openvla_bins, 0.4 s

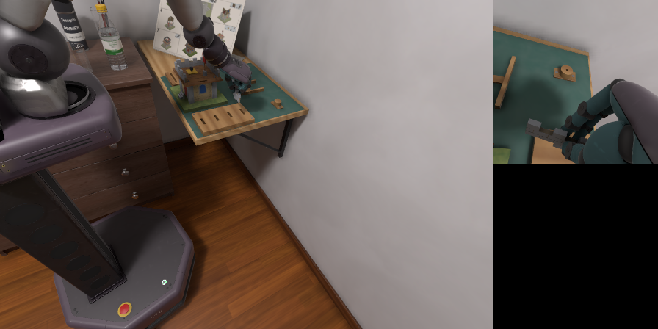R -35 -252 790, -13 47 87, 98 -7 18, 2, tips 14 37 124, 25 53 126, 6 55 125, -10 41 57, -22 41 52. Base. Camera 1293, 9 -68 -73

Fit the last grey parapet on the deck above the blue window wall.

111 114 123 125 168 167 0 128 128 128 128 128 128 128 128 128 127 129 127 128 128 128 128 128 128
